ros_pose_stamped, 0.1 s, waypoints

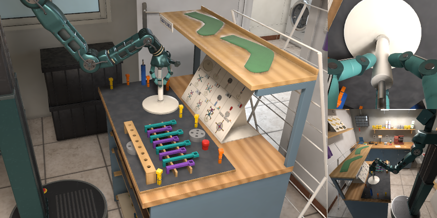R 568 -78 136, 0 1 -100, -99 -11 0, 20, tips 0 -18 152, 16 9 152, -16 9 152. Base. Camera 114 -1439 834, 28 81 -51, 95 -32 1
pose: {position: {x: 0.5681, y: -0.0776, z: 0.1356}, orientation: {x: -0.746, y: 0.666, z: 0.005, w: 0.004}}
gripper: {position: 0.0199}
thumb: {thumb_x: 0.0000, thumb_y: -0.0184, thumb_z: 0.1522}
index: {index_x: 0.0155, index_y: 0.0090, index_z: 0.1521}
middle: {middle_x: -0.0159, middle_y: 0.0092, middle_z: 0.1524}
base: {forward: 0.0000, left: 0.0000, turn_left: 0.000}

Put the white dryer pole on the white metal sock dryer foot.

pose: {position: {x: 0.5692, y: -0.0777, z: 0.1348}, orientation: {x: -0.722, y: 0.692, z: -0.001, w: 0.002}}
gripper: {position: 0.0184}
thumb: {thumb_x: 0.0000, thumb_y: -0.0194, thumb_z: 0.1522}
index: {index_x: 0.0165, index_y: 0.0090, index_z: 0.1521}
middle: {middle_x: -0.0169, middle_y: 0.0092, middle_z: 0.1524}
base: {forward: 0.0001, left: 0.0000, turn_left: -0.001}
